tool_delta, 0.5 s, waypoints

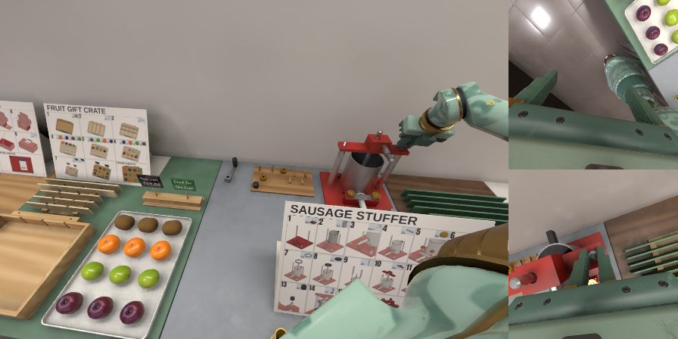R 483 394 531, 11 88 46, 97 0 -23, 15. L -511 283 -79, 0 100 1, 87 0 49, 110. Base. Camera 625, 0 69 72, 100 0 0

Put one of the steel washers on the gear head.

R498500504500500500485 L500500500 B500500500
